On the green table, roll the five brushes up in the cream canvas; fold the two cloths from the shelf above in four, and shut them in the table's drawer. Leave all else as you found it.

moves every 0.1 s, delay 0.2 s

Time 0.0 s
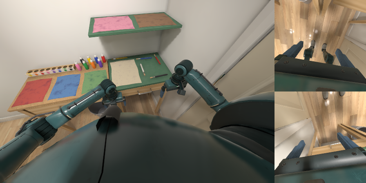C555 R552625331500600499402500478110e599592277 L462644320499600500597501523110e409589268 E487554

hold
B503502500
B513506500
B525512500
B537519500
B547524500
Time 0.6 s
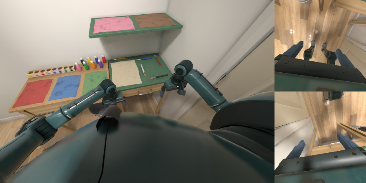C554 R552625332500600500402500478110e598592278 L462644321499600500597501523110e409589269 E487554

B553527500
B556528500
B556528500
B554526499
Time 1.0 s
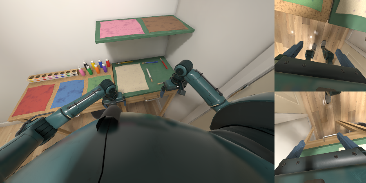C555 R552625331500600499402500478110e601592274 L462644320499600500597501523110e411589266 E487554

B547523499
B538519500
B527514500
B515508500
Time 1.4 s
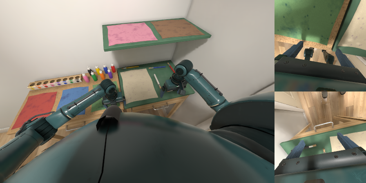C555 R552625331500600499402500478110e600592275 L463645320499600500597501523110e411589266 E487554

hold
hold
hold
hold
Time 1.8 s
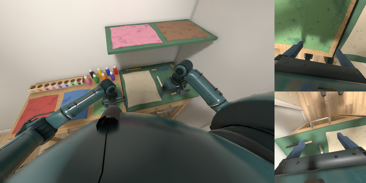C555 R552625331500600499402500478110e599592277 L462644320499600500597501523110e409589268 E487554

hold
hold
hold
R502501501500502500500
R504501503500505500494e505495501
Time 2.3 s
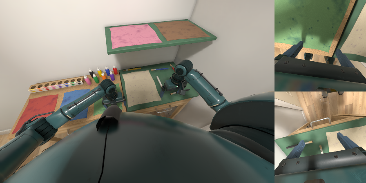C555 R552625331500600499402500478110e599592277 L462644320499600500597501523110e409589268 E487554

R507502505500510500500e509491503
R510503507500514500490e511489503
R512503508500515500500e511489503
R512503509500516500495e511488503
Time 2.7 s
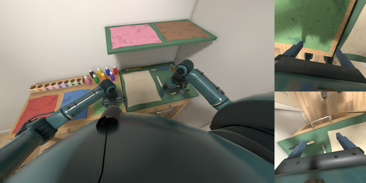C555 R555626333500600499400500491098e602589278 L462644320499600500597501523110e409589268 E487554

R512504509500517500500e510488502
R512504509500517500495e509489502
R513503509500516500500
R513503509500516500495
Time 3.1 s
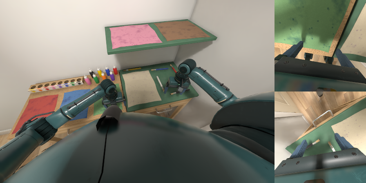C555 R559627336500600499401500512089e605585279 L462645320499600500597501523110e409589268 E487554

R512503509501517500500
R512504508501517500495
R512504508500516500500
R513504509500516500495
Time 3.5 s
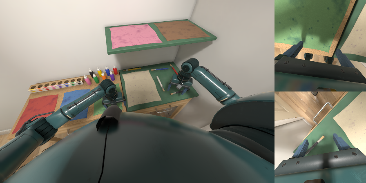C555 R565629341500600500408500539078e606584278 L462645320499600500597501523110e409589268 E487554

R512503509500517500500
R512503508500517500495
R512504509500516500500
R513504509500516500494
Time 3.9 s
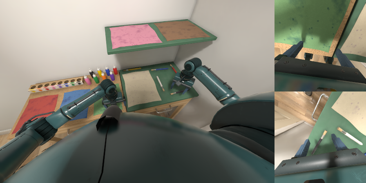C555 R570630344500600499418500558069e605585278 L462645320499600500597501523110e409589268 E487554

R513503509501517500500
R512503508501517499495
R512504508500516499500
R512504509500516500495
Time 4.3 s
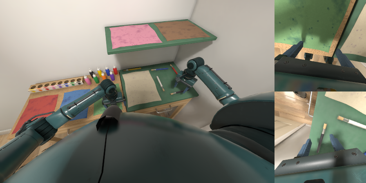C555 R576632348500600500437500578057e604586279 L462644320499600500597501523110e409589268 E487554

R512503509500516500500
R512503509500516500496
R512503508500516500500
R511504508501515500500
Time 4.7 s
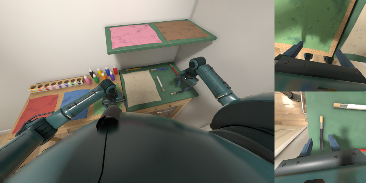C555 R580633351500600500454500589049e602587280 L462645320499600500597501523110e409589268 E487554

R508502506501511500500
R506501504500507500500
R503501502500504500500
R501501501500501500497
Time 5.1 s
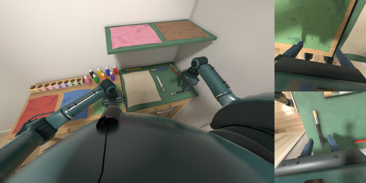C555 R584634354500600500473500596048e601588281 L462645320499600500597501523110e409589268 E487554

hold
hold
hold
hold
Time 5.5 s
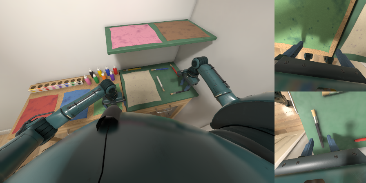C555 R585635354500600500474500597045e601588282 L462645320499600500597501523110e409589268 E487554

R500504499
R500509499
R500515499500500500497
R500518500
R500520500500499499500
R500519499500499499497
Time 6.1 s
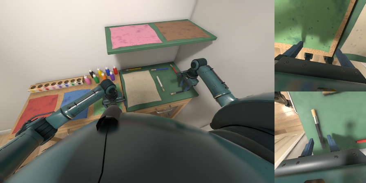C555 R585639354500600500474500597042e600589281 L462645320499600500597501523110e409589268 E487554

R500516499
R500512500
R500506500
R500502500
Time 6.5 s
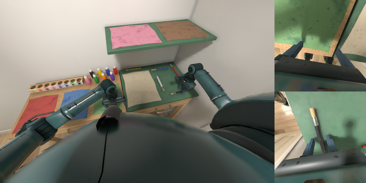C555 R585647354501600500473500596039e598591280 L462645320499600500597501523110e409589268 E487554

hold
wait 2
R500502500
R500503500
R500504500
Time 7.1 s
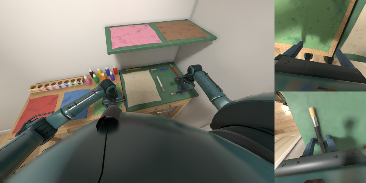C555 R585648354501600500473500596039e598591280 L462645320499600500597501523110e409589268 E487554

R500503500
R500503500
R500503500
R500500500
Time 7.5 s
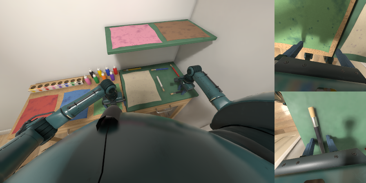C555 R585649354501600500473500596039e598591280 L462644320499600500597501523110e409589268 E487554

hold
hold
hold
hold
hold
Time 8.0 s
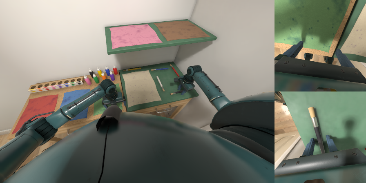C555 R585649354501600500473500596039e598591280 L462645320499600500597501523110e409589268 E487554

R501499499500499500497
hold
R500499500500500500497
hold
R500500500500500500497
R500500500
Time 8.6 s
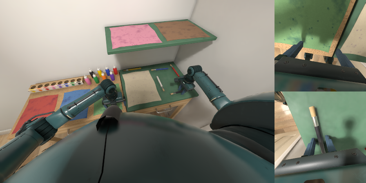C555 R585649354501600500473500596034e598591280 L462644320499600500597501523110e409589268 E487554

R500500500500500500497
hold
R500500500500500500497
hold
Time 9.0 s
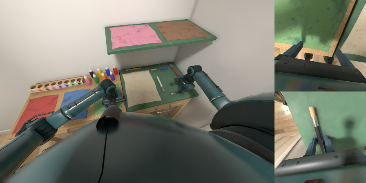C555 R585648354501600500473500596028e598591280 L462645320499600500597501523110e409589268 E487554

R500500500500500500497
hold
R500500500500500500497
hold
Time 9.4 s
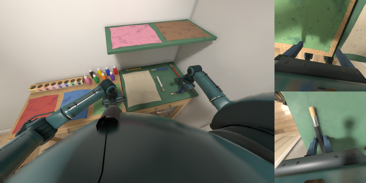C555 R585648354501600500473500596022e598591280 L462645320499600500597501523110e409589268 E487554

R500500500500500500497
hold
R500500500500500500497
hold
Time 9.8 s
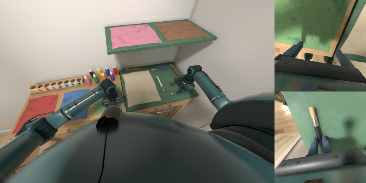C555 R585648354501600500473500596016e598591280 L462645320499600500597501523110e409589268 E487554

R500500500500500500497
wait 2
R500498500500500500497
R499496500
R497489499
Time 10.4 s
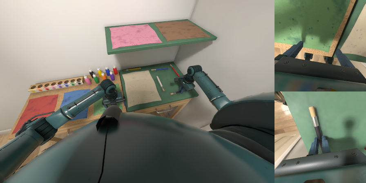C555 R585648354501600500473500596013e598591280 L462645320499600500597501523110e409589268 E487554

R494481499
R487477500
R478478502
R467485504500501501500
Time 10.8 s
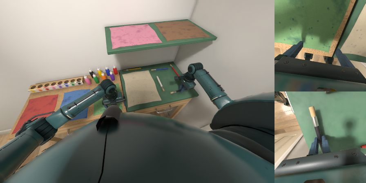C555 R582641354501600500473500596013e598590281 L462645320499600500597501523110e409589268 E487554

R459493506
R456498507500501500500
R455499508500501500500
R455500508500501500500
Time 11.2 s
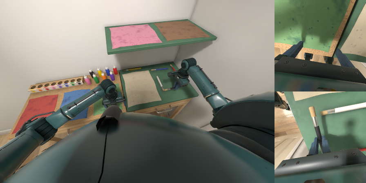C555 R569637355500600500474500596013e594592284 L462645320499600500597501523110e409589268 E487554

R454500508500501500500
R454500507500501500500
R454500507
R455500508500501501500
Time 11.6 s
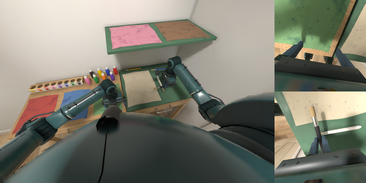C555 R547637359500600500475500597013e578595292 L462645320499600500597501523110e409589268 E487554

R455500508501502501500
R455500508e470496514
R454500507500501500500e469493514
R456500507
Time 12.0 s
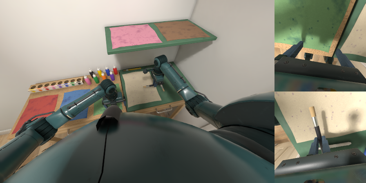C555 R528637362500600500477500597013e565594298 L462644320499600500597501523110e409589268 E487554

R458502506500501500500
R466505505
R476509504
R487514502
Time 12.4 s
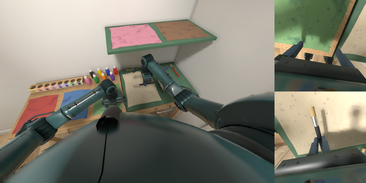C555 R511638365500600500478500598013e552591303 L463645320499600500597501523110e409589268 E487554

R493517500
R497516499
R498513499
R500509500
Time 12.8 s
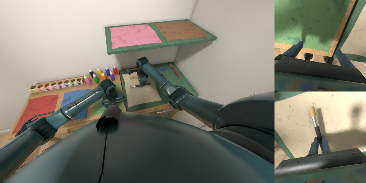C555 R506644365500600500478500598013e548590303 L462645320499600500597501523110e409589268 E487554

R500506500
R500503500
R500502500
hold
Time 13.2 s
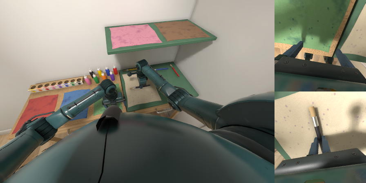C555 R506648365500600500478500598013e547591302 L462645320499600500597501523110e409589268 E487554

R500501500
hold
hold
R500500500500500500513
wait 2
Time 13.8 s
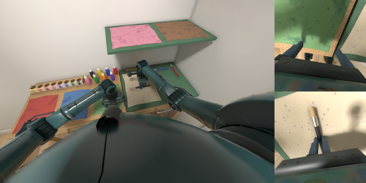C555 R506648365500600500478500598013e547591302 L462645320499600500597501523110e409589268 E487554

hold
hold
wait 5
R500497500
R500493500
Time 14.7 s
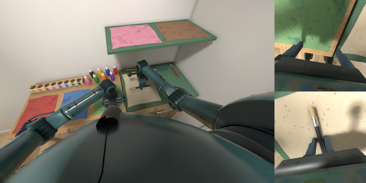C555 R506648365500600500478500598026e547591302 L462645320499600500597501523110e409589268 E487554

R500487500
R500483500500500500503
R502482501500498500500
R505484501500496500500
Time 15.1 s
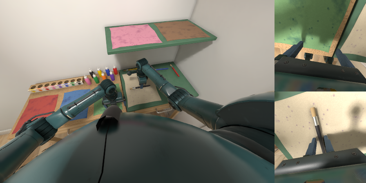C555 R506644365500600500478500598026e548591302 L462645320499600500597501523110e409589268 E487554

R508489502500491500500
R511495503500487500500
R514498504500485500500
R515499505500484500500
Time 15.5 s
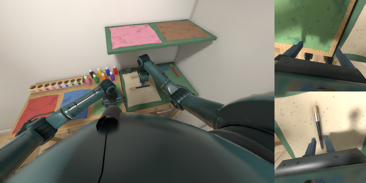C555 R509638366500600501469499595029e550590303 L462645320499600500597501523110e409589268 E487554

R516500505500483500503
R516500505500483500500
R516500505500483500500
R515500505500483500500
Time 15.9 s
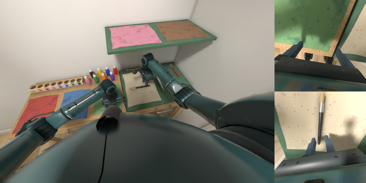C555 R516638368500600500445499583032e556589305 L462645320499600500597501523110e409589268 E487554

R516500504500483499500e514494504
R516500504500483499500
R516500505500483500500
R515500505499484500503
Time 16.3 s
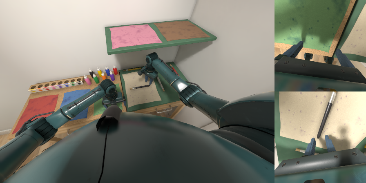C555 R522638370500600500428500569032e560588305 L462645320499600500597501523110e409589268 E487554

R515500505500484500500
R516500504500483500500
R516500504500483500500
R516499505500483500500
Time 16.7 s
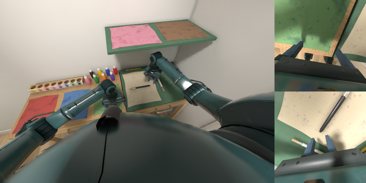C555 R529638372500600500412500547035e566585306 L462645320499600500597501523110e409589268 E487554

R515500505500483500500
R516500505500483500500
R515500504500484500503
R516500504500484500500
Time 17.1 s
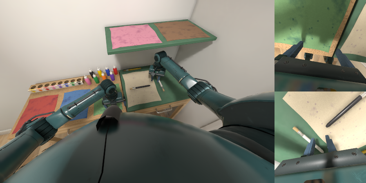C555 R536638374499600500403499523035e570583307 L462645320499600500597501523110e409589268 E487554

R515500504500483500500
R516500505500483499500
R515500505500484499500
R514500504500485500500
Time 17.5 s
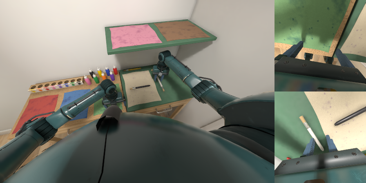C555 R542638376500600500400500502038e573582307 L462645320499600500597501523110e409589268 E487554

R511499503500489500500
R507500502500493500500
R503500501500496500500
hold
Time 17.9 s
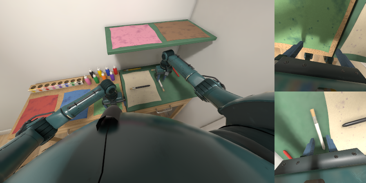C555 R547638377500600500402500482038e576580308 L462645320499600500597501523110e409589268 E487554

hold
hold
R500505500
R500511499500500500497
R500518498
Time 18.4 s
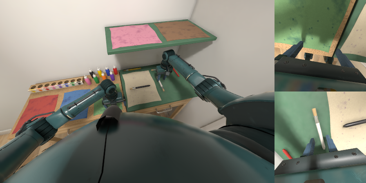C555 R547638377500600500402500480038e576580308 L462645320499600500597501523110e409589268 E487554

R500520498500500500497
R500517499
R500512500
R501508500
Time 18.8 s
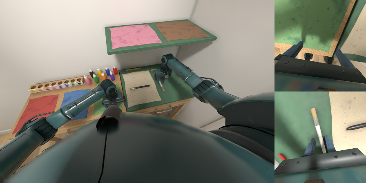C555 R548646377500600500402500480032e575581307 L462645320499600500597501523110e409589268 E487554

R500505500
R500503500
R500501500500499500497
hold
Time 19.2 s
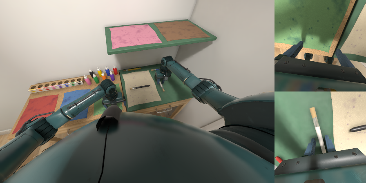C555 R548649377500600500402500480032e574582307 L462645320499600500597501523110e409589268 E487554

hold
hold
hold
R500500500500500500497
hold
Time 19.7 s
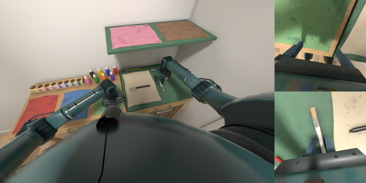C555 R548649377500600500402500480029e573582307 L462645320499600500597501523110e409589268 E487554

R500500500500500500497
hold
R500500500500500500497
hold
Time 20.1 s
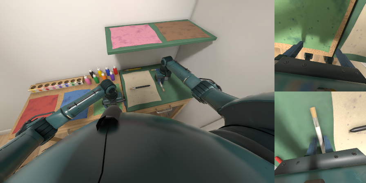C555 R548649377500600500402500480023e573582307 L462645320499600500597501523110e409589268 E487554

R500500500500500500497
hold
R500500500500500500497
hold
